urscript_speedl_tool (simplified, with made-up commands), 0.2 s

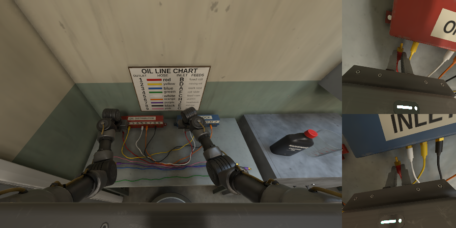R 102 728 449, 0 99 11, 100 0 2, 12. L -338 731 443, 0 100 8, 100 0 2, 12. Base. Head 0 50. Camera 771, 0 77 64, 100 0 0

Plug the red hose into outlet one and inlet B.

right: speedl(in_tool([0.037, -0.001, 0.013, 0.02, 0.01, -0.04]), a=5)
right: rq_move(254)
left: speedl(in_tool([0.033, -0.002, 0.012, 0.00, 0.00, 0.00]), a=5)
left: rq_move(254)
set_base([0.000, 0.000, 0.00])
set_head([0.00, 0.00])
